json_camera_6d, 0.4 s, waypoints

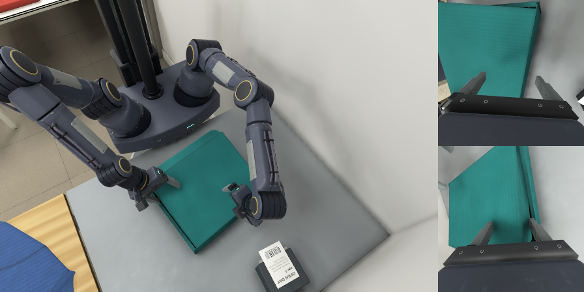R -173 153 911, 47 38 80, -77 62 15, 79. L 58 185 881, -28 18 94, 59 81 1, 110. Base. Camera 985, 0 -51 -86
{"right": {"position": [-0.173, 0.153, 0.911], "rotation": [0.441, 0.680, -0.586, -0.767, 0.624, 0.147], "gripper": 0.079}, "left": {"position": [0.058, 0.185, 0.881], "rotation": [0.761, -0.556, 0.333, 0.586, 0.810, 0.014], "gripper": 0.110}, "base": [0.000, 0.000, 0.000]}

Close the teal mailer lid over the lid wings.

{"right": {"position": [-0.173, 0.153, 0.912], "rotation": [0.441, 0.680, -0.586, -0.767, 0.625, 0.147], "gripper": 0.079}, "left": {"position": [0.050, 0.188, 0.906], "rotation": [0.763, -0.555, 0.332, 0.584, 0.811, 0.013], "gripper": 0.110}, "base": [0.000, 0.000, 0.000]}
